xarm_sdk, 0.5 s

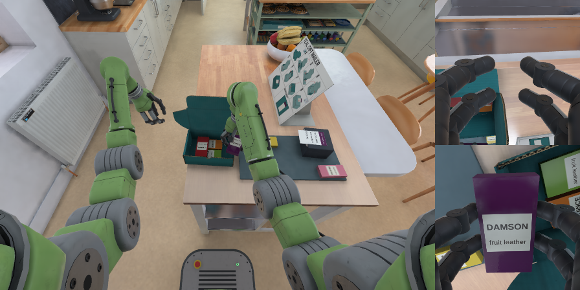R 551 -78 112, 0 -1 -100, 37 93 -1, 48, tips 18 -32 146, 18 32 146, -18 32 146, -18 -32 146. L 660 254 156, 13 -28 -95, 99 0 14, 23, tips 19 19 146, 18 -20 147, -18 -20 147, -18 20 147. Base. Head 0 55. Camera 107 1 734, 57 0 -82, 0 -100 0
right.set_servo_cartesian([550.6, -78.0, 111.7, -179.5, -0.1, 158.3])
right.set_gripper_position(323)
right.move_thumb(18.1, -31.9, 146.0)
right.move_index(18.4, 32.0, 146.0)
right.move_middle(-18.4, 32.1, 145.9)
right.move_ring(-18.4, -31.8, 145.9)
left.set_servo_cartesian([660.1, 254.0, 156.5, 171.9, 16.1, 87.6])
left.set_gripper_position(157)
left.move_thumb(18.7, 19.2, 146.3)
left.move_index(18.4, -20.0, 146.6)
left.move_middle(-18.4, -19.7, 146.7)
left.move_ring(-18.4, 20.1, 146.6)
base.move(0.0, 0.0, 0.0)
head.move(0.0, 55.0)

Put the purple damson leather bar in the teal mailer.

right.set_servo_cartesian([576.0, -0.8, 67.1, -179.9, 0.1, 175.8])
right.set_gripper_position(225)
right.move_thumb(18.1, -12.2, 140.5)
right.move_index(18.4, 3.4, 136.6)
right.move_middle(-18.4, 3.6, 137.3)
right.move_ring(-18.4, -3.2, 137.4)
left.set_servo_cartesian([660.3, 254.7, 156.1, 171.9, 16.1, 87.6])
left.move_thumb(18.7, 18.8, 146.1)
left.move_index(18.4, -19.9, 146.1)
left.move_middle(-18.4, -19.4, 146.1)
left.move_ring(-18.4, 19.9, 146.1)
head.move(0.1, 54.9)
